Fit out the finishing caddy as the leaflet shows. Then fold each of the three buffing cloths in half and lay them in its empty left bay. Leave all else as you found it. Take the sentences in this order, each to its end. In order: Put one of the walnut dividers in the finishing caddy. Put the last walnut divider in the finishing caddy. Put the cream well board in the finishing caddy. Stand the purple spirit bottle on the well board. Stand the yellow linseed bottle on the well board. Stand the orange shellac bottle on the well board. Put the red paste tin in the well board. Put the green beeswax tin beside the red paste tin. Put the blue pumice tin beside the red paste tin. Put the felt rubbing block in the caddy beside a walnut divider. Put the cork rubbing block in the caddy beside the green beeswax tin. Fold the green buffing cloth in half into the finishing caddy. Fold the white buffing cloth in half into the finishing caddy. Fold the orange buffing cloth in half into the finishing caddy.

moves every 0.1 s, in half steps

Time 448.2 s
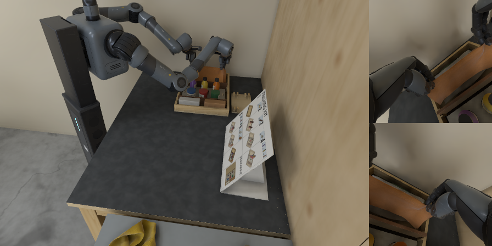C540 R560673598500599510529490595000t517543622i524557624m506555624r486543556e490653515 L513674605505600499475500403000t517456621i525442624m506443624r486457556e427601625

R498520490503504499500 L498522490
R498522490504504500500 L499522493500502500500
R498520495505504498500 L499520497500502500500
R500518504 L500516504500502500500
R501514512503502499500 L501514513
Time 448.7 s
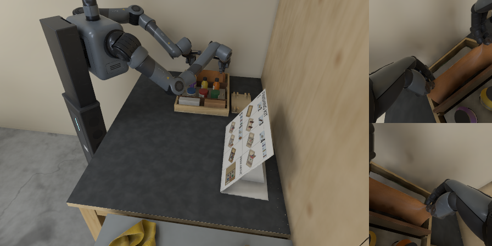C540 R560679597501599514532487594000t517543622i524557624m506555624r486543556e487657513 L513680605505600499473500404000t517456621i525442624m506443624r486457556e428604624

R501512518 L502512521
R502512521503500499500 L502512521
R504510521 L502512521e498498504
R502512521503498499500 L503512519
R503512519 L503512519500498500500
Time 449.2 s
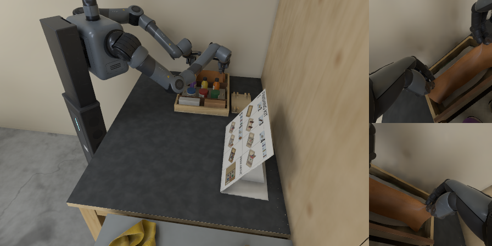C540 R560682603502599516531484594000t517543622i524557624m506555624r486543556e487657516 L513683610505600499473500404000t517456621i525442624m506443624r486457556e427605625

R503516519 L503514519
R503514519 L503516519
R501514518500498500500 L503516519501498498500
R501516518 L502516516
R503518519498498499500 L502516514500498500500
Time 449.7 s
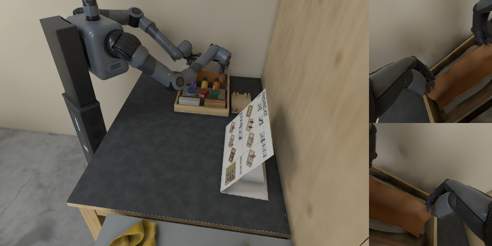C540 R561686607501599516531485594000t517543622i524557624m506555624r486543556e488655520 L514687615505600499475501403000t517456621i525442624m506443624r486457556e427608626

R503516517498496499500 L503516517
R503516517 L503516517
R502516516500498500500 L502518516500498500500
R501516518498498499500 L502516516
R501516518497498501500 L502516516
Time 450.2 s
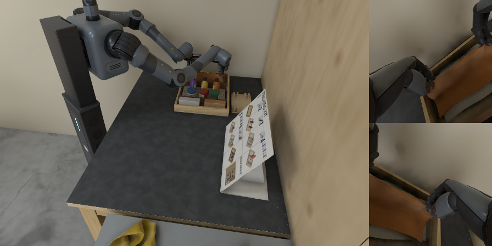C540 R562691612501599514528486595000t517543622i524557624m506555624r486543556e489653525 L515692619505600499476500403000t517456621i525442624m506443624r486457556e426611625

R502516516 L502516516501498498500
R502514514500498500500 L502514514
R503510512 L501510512500498500500
R503508508 L500508509
R500506504500498500500 L501506507
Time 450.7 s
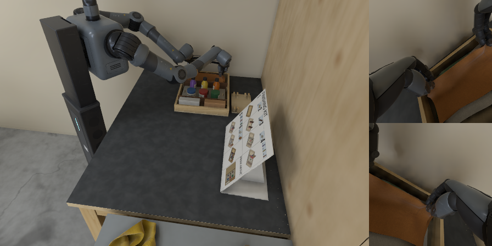C540 R563694616500599514527487595000t517543622i524557624m506555624r486543556e489650529 L515696623505600499478500403000t517456621i525442624m506443624r486457556e426613625

R498502504
hold
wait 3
Rt503520490i499488495m500489494r500500501 Lt502483493i499511496m500510495r500500501
Rt501508497i500495498m500496498r500499505 Lt501494498i500505498m500504498r500501505
Rt500493501i500502500m500504500 Lt500508502i500498500m500497500
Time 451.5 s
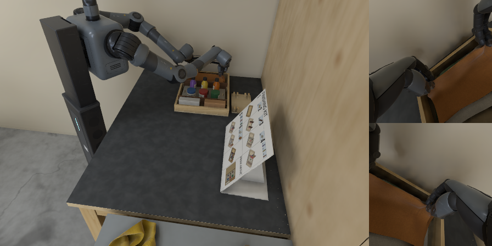C540 R562695616500599514526487596000t517543622i524557624m506555624r486543557e490650530 L515696623505600499478501403000t517456621i525442624m506443624r486457557e426614625

Rt500488501i500505500m500507500r500497507 Lt499513503i500496501m500495501r500503507
Rt500487501i500505500m500507500r500498507 Lt499514503i500496501m500495501r500502507
Rt500492501r500499505 Lt500508501r500501505
Rt500497501m500501501 Li500499500m500499500
hold
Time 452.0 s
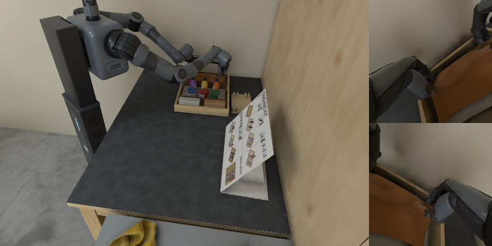C540 R562695616500599514526487596016t517531623i525562624m506563624r487540566e490650530 L515696623505600499478501403015t517469624i525438625m506438625r487460566e426614625

Rt500495500i501506500m500505500 Lt500504500i500496500m500496500
Lt500505500i501494500m500494500
hold
hold
hold
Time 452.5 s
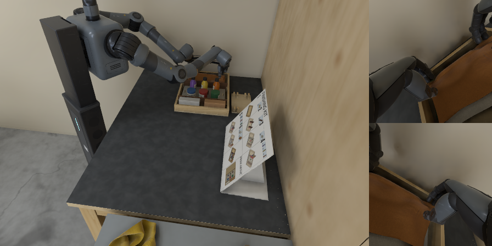C540 R562695616500599514526487596026t517526623i525568624m506568624r487540566e490650530 L515696623505600499478501403026t517474623i525432625m506432625r487460567e426614625

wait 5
R500492500 L498494499
R500486500 L498486499
R500476500 L500476500
R500468500 L499468502e501474507
R501464498 L500462500
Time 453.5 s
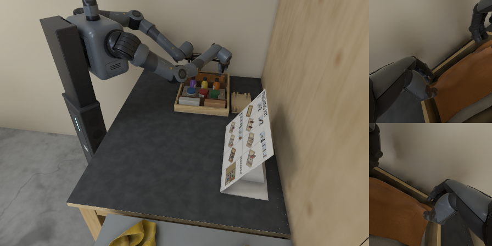C540 R562691616500599514526487596026t517526623i525568624m506568624r487540566e490649529 L515692623505600499478501403026t517474623i525432625m506432625r487460567e426610626

R500462496 L499460497
R499460493 L499462493
R498460490 L498462490
R498462486 L497462483
R498464484 L497462483
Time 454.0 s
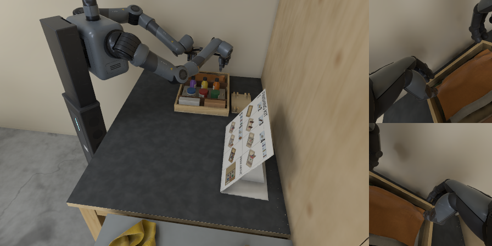C540 R562680614500599514526487596026t517526623i525568624m506568624r487540566e491649526 L515682621505600499478501403026t517474623i525432625m506432625r487460567e425605628

R497462483 L497464483
R497464483 L497464481
R498468484 L497468483
R498470486 L498472486e501478498
R497474488 L499476488
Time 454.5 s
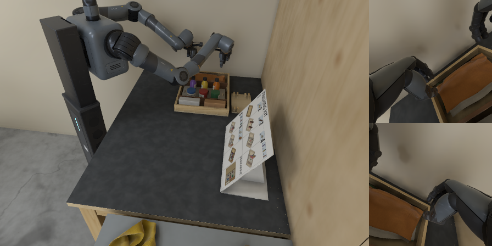C540 R562671610500599514526487596026t517526623i525568624m506568624r487540566e492649523 L514672617505600499478501403026t517474623i525432625m506432625r487460567e425600628

R498480490 L498480490
R499486493 L497484492
R500490496 L500488496
hold
R500496500
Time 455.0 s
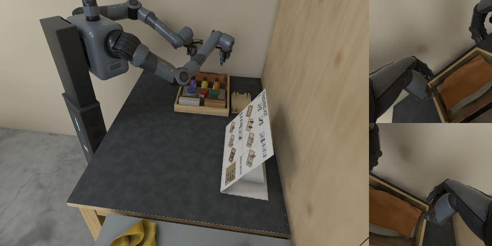C540 R561667608500599514526487596026t517526623i525568624m506568624r487540566e493649522 L514668614505600499478501403026t517474623i525432625m506432625r487460567e426597628

hold
L498500499
hold
Rt500496500i500503500m500503500 Lt500503500i500498500m500498500
R500506500498500499500t500491500i501508500m500509500 L499506502t500508500i501493500m500492500
R500512500t500486500i501513500m500514500 L497512501t500513500i501487500m500487500
R502520501497500501500t500488500i501511500m500512500 L496520500t500513500i501488500m500488500
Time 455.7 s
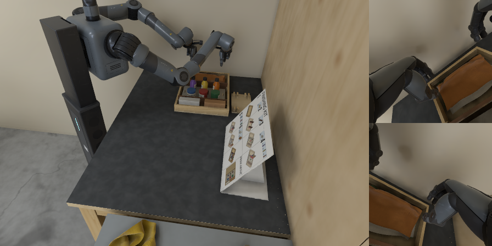C540 R561668608501599513526487596042t517518623i526576624m506576624r487540566e493649522 L514669614505600499478500403039t517481623i526425625m506425625r487460567e425598628

R503528499 L496526500
R503532499497500501500 L495532502499500502500
R501536498 L493534501499498502500
R503538499498500499500 L493536501m500499500
R503538499498500499500 L494536499
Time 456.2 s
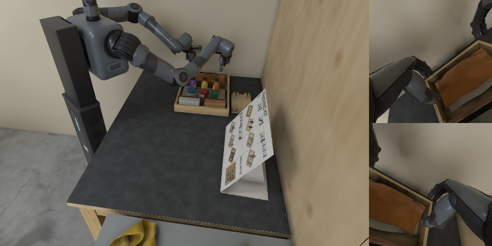C540 R562677607500599511526490596056t517511623i527582624m506583624r487540566e492650522 L512678615504600499478500402055t517489623i527418625m506417625r487460567e426603628

R503536499496500500500 L492536499
R503534499 L493534501e504510495
R503532499497498501500 L495532502
R501530498 L496528500
R503522499498500499500 L496522500
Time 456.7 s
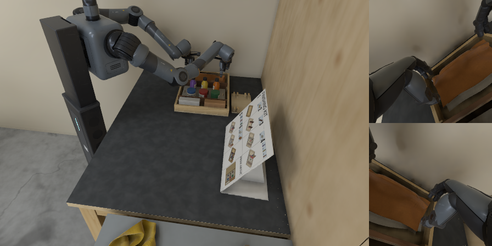C540 R563685607499600508525492596056t517511623i527582624m506583624r487540566e491650523 L511686615504600499478500402056t517490623i527418625m506417625r487460567e426607627

R501518498 L496518500502498501500
R500512500 L496514500
R500510500 L498510499
hold
R500502500
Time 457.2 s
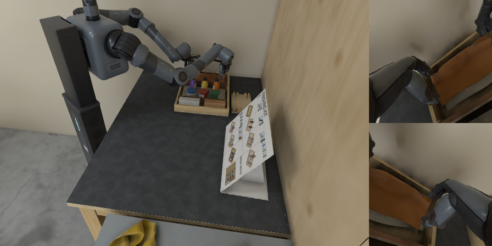C540 R563689607500600508526493596056t517511623i527582624m506583624r487540566e491651524 L510690615504600500479501402056t517490623i527418625m506417625r487460567e426609627

hold
hold
L497500501
R499502502 L499504502
R499508502 L499508502
R499510502 L500510500
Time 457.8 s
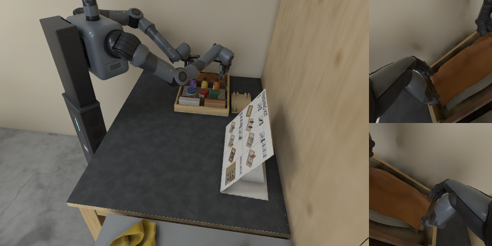C540 R563690607500600508526493596056t517511623i527582624m506583624r487540566e491651524 L510691615504600500479501402056t517490623i527418625m506417625r487460567e426609627

R499510502 L502510501
R499510502 L501510503
R499510502 L499510502
R501510503 L499512502
R501510503 L499512502497500501500
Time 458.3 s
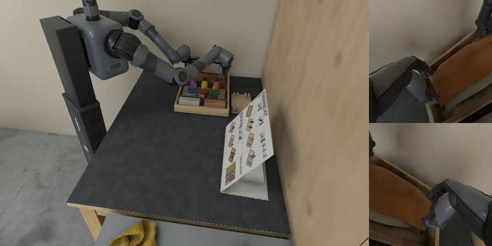C540 R563693608500600508526493596056t517511623i527582624m506583624r487540566e490651525 L510694616504600500479501402056t517490623i527418625m506417625r487460567e426611626

R501510503 L501510503
R500510504 L500508504500500500500
R499508506 L500510504
R499508506 L501510507
R501510507 L500508509
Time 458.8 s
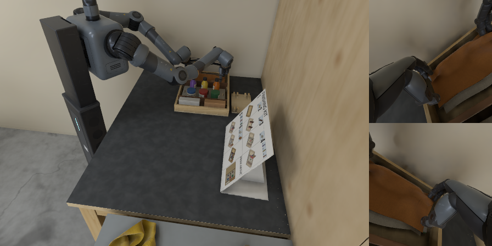C540 R563696609500600508526493596056t517511623i527582624m506583624r487540566e490650526 L510697617503600499479500402056t517490623i527418625m506417625r487460567e426613626

R501508507 L500506509
R501508507 L500508509
R500508509 L501508507
R500506509 L501508507
R499506506 L501506507
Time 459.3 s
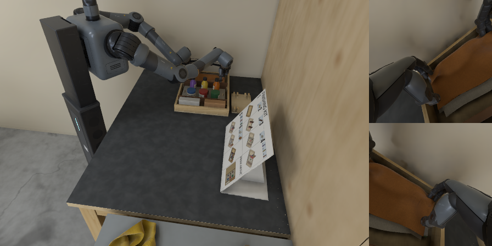C540 R564698611500600508526493596056t517511623i527582624m506583624r487540566e491649529 L511699619503600499479500402056t517490623i527418625m506417625r487460567e426614626

R501508507 L501506507
R501508507 L501508507
R501506507 L501508507
R501508507 L501508507
R499510506 L499508506
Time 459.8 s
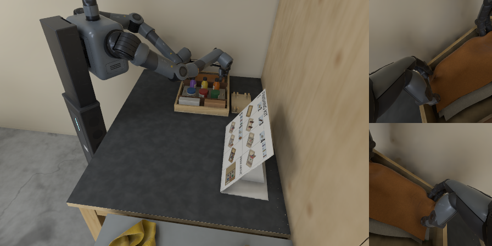C540 R564700613499600508525493596056t517511623i527582624m506583624r487540566e491647532 L511701621503600499479500402056t517490623i527418625m506417625r487460567e425616625

R501510503 L498508504
R501506503 L499508502
hold
L500502500
hold
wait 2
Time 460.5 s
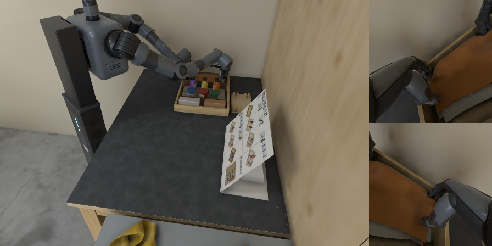C540 R564702614500600508526493596056t517511623i527582624m506583624r487540566e491647533 L511703622504600499479500402056t517490623i527418625m506417625r487460567e425617625

R500494500 L500494500
R500488500 L500488500e504486502
R500478500 L500480500
R500472500 L500472500
R500464500 L500464500
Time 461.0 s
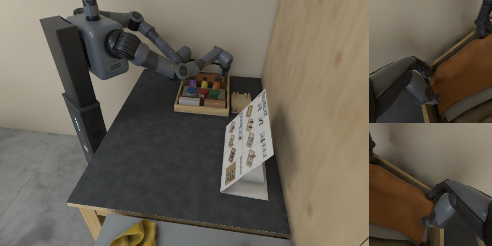C540 R564697614500600508525493596056t517511623i527582624m506583624r487540566e491647532 L511698622504600499479500402056t517490623i527418625m506417625r487460567e425614626

R499462497 L498464499
R499462497 L499462497
R497462497 L502462496
R496462494 L503462493
R497462492 L504462491
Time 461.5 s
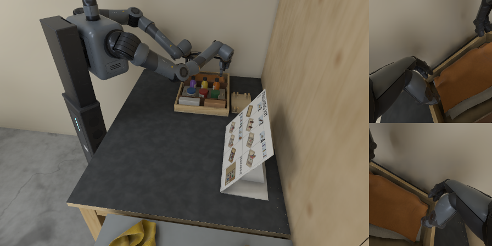C540 R564686613500600508526493596056t517511623i527582624m506583624r487540566e492647529 L512688620504600499479500402056t517490623i527418625m506417625r487460567e425608629

R497462492 L502464490e503472499
R495462491 L502464490e503472499
R495462491 L502462490
R495462491 L502464490
R495462491 L504464491
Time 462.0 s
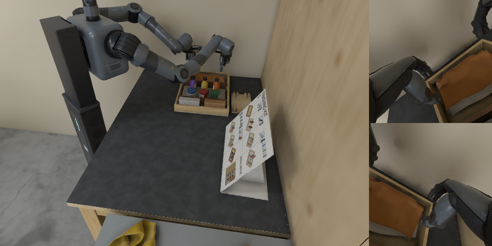C540 R563676610500600508526493596056t517511623i527582624m506583624r487540566e493648526 L512678618504600499479500402056t517490623i527418625m506417625r487460567e425602629

R496466489 L502466490
R495468491 L502468490
R496470494 L502472490
R498476495 L503476493
R498480495 L502480496
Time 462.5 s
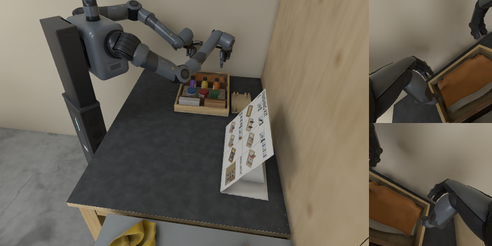C540 R562669608500600508526493596056t517511623i527582624m506583624r487540566e494647524 L513670616504600499479500402056t517490623i527418625m506417625r487460567e426599628

R498486495 L501486498
R499490497 L501490498
R498494499 L501494498
hold
R500500500
hold
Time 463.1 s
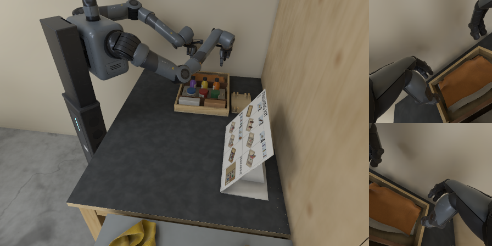C540 R561666608500600508526493596056t517511623i527582624m506583624r487540566e494647524 L513668615504600499479500402056t517490623i527418625m506417625r487460567e426598628

Rt500498500i500503500m500502500 L498500499t500502500i500497500m500498500
R497494497t500492500i501508500m500508500 L497494497t500508500i501492500m500492500
R493488495t500487500i501513500m500513500 L493488495t500513500i501487500m500487500
R491480491t500485500i502516500m500516500 L490482493t500513501i501485500m500483500
R489474491t500485499i501515499m500517500 L489476491t500515499i501487499m500483500
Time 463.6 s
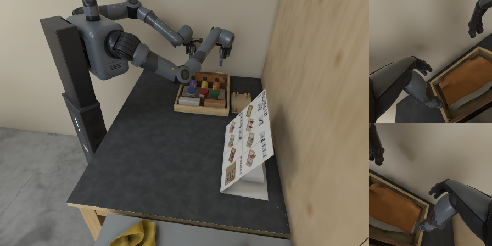C540 R560663606500600508526493596086t517496624i528599625m506598625r487540566e494647523 L512665614504600499479500402086t517504624i528402625m506401625r487460567e425597629

R487472490t500489498 L488472488t500511498e497476503
R487472490i500505499 L486470487i501494498e497474503
R486470487 L486470487e492482508
R486470487 L486472487
R488472488 L487472490i500499500
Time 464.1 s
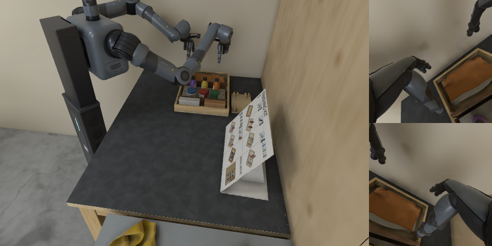C540 R557656603500600508526493596096t516488622i529606623m506607625r487540566e494647520 L509658611504600499479500402096t517512622i529394623m506393625r487460567e423592630

R490474489 L489474491
R491478491499498502500 L490478489
R492480494 L491482491
R493486495 L493486495
R495490496 L496490498
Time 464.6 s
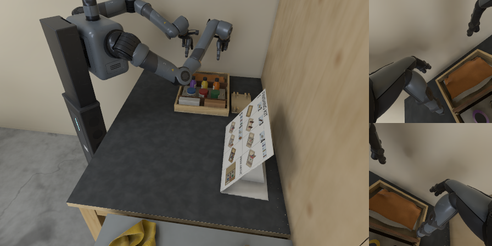C540 R554650601499600507525493597096t516488622i529606623m506607625r487540566e495647519 L506652608504600499479500402096t517512622i529394623m506393625r487460567e422589631

hold
L498498499
hold
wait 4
B497500500
B489500500
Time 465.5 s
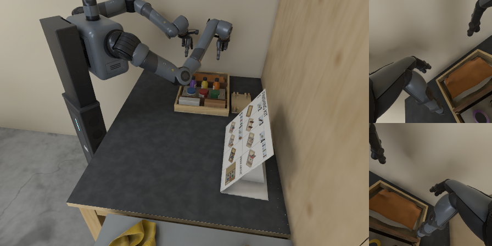C540 R554650601499600507525493597096t516488622i529606623m506607625r487540566e495647519 L506652608504600499479500402096t517512622i529394623m506393625r487460567e422588631

B479500500
B468500499
B459500499
B452500498
B445500498
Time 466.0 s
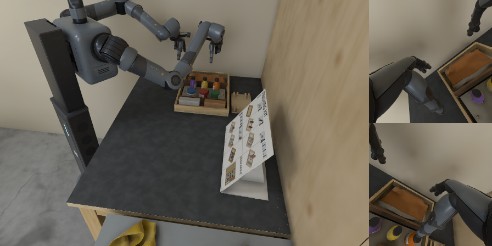C540 R541650588499600507525493597096t516488622i529606623m506607625r487540566e482647506 L492652596504600499479500402096t517512622i529394623m506393625r487460567e409588619

B439500499
B435500499
B433500499
B432500499
B433500499
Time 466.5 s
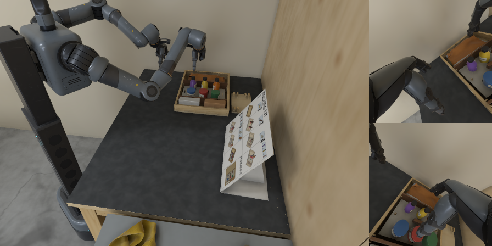C540 R515650563499600507525493596096t516488622i529606623m506607625r487540566e456647482 L467652571504600499479500402096t517512622i529394623m506393625r487460567e383588595

B434500499
B439500499
B444500499
B450500500
R503502503 B457500500
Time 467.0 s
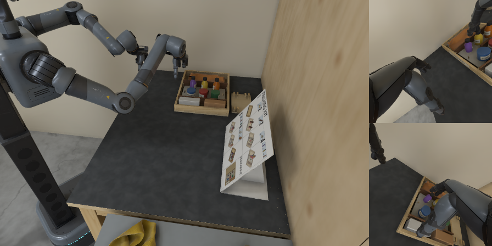C540 R493650542499600508526493596096t516488622i529606623m506607625r487540566e432647460 L445652550504600499478500402096t517512622i529394623m506393625r487460567e359588573

B466500500
B476500500
B486500500
hold
hold
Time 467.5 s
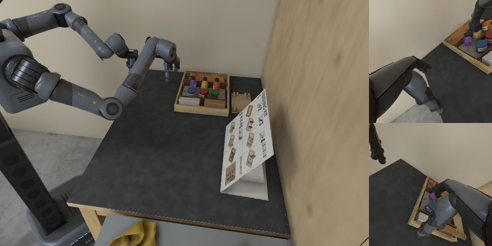C540 R482650533499600508526493596096t516488622i529606623m506607625r487540566e423647452 L434652541504600499478500402096t517512622i529394623m506393625r487460567e351588565

hold
hold
hold
hold
hold
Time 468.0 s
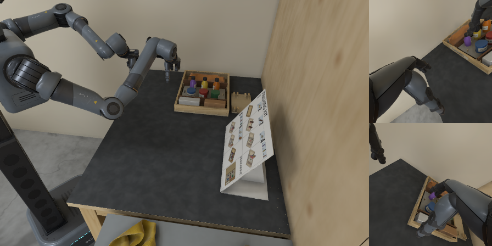C540 R483650533499600507526493596096t516488622i529606623m506607625r487540566e423647452 L434652541504600499478500402096t517512622i529394623m506393625r487460567e351588565

hold
hold
hold
hold
hold
